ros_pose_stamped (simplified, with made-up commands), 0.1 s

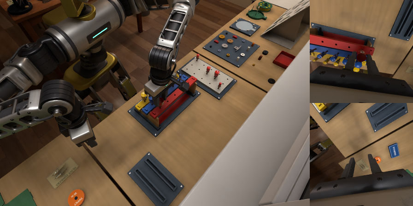R 340 -300 1023, 0 0 -100, 90 -44 0, 40. L 415 -34 972, 0 -1 -100, -15 -99 1, 31. Base. Camera 635 -351 1527, -34 44 -83, 81 59 -2
right_pose: {position: {x: 0.3398, y: -0.2999, z: 1.0227}, orientation: {x: -0.847, y: -0.531, z: 0.001, w: 0.001}}
right_gripper: {position: 0.0396}
left_pose: {position: {x: 0.4155, y: -0.0339, z: 0.9716}, orientation: {x: 0.997, y: -0.074, z: 0.000, w: 0.005}}
left_gripper: {position: 0.0308}
base: {forward: 0.0000, left: 0.0000, turn_left: 0.000}

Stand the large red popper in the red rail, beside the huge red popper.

right_pose: {position: {x: 0.3397, y: -0.2999, z: 1.0227}, orientation: {x: -0.847, y: -0.531, z: 0.001, w: 0.001}}
left_pose: {position: {x: 0.4171, y: -0.0285, z: 0.9933}, orientation: {x: 0.997, y: -0.074, z: 0.000, w: 0.006}}
left_gripper: {position: 0.0338}
base: {forward: 0.0002, left: 0.0000, turn_left: 0.000}
